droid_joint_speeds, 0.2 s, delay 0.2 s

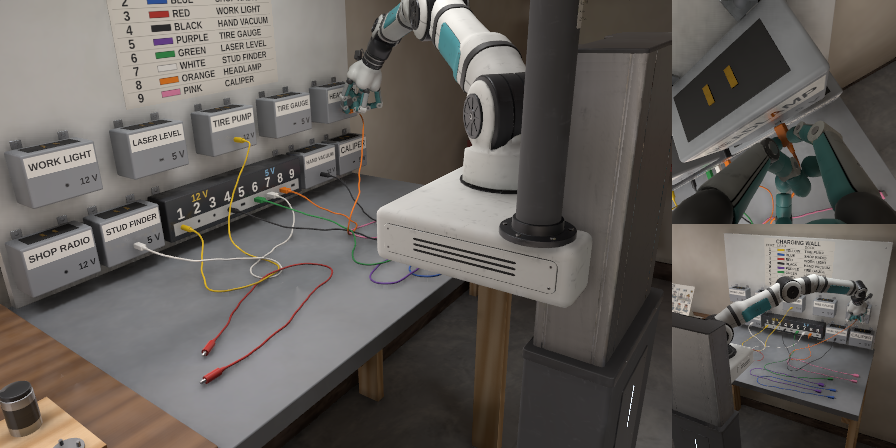R joints 41 60 42 -153 -55 -54, 748 -476 242, 55 1 -84, -84 -4 -55, 39, tips 0 28 99, 11 5 143, 16 22 109, -16 22 108, -14 5 145. Torso joints 752. Base. Camera -287 829 526, 60 -71 -36, -77 -63 -5

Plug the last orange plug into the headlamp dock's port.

[0.01, 0.02, -0.08, -0.01, -0.05, 0.02, 0.75, 0.000, 0.000, 0.000, 0.000, 0.000, 0.000, 0.000, 0.000, 0.000, 0.000, 0.000, 0.000, 0.000, 0.000, 0.000, 0.000, 0.000, 0.000, 0.00]
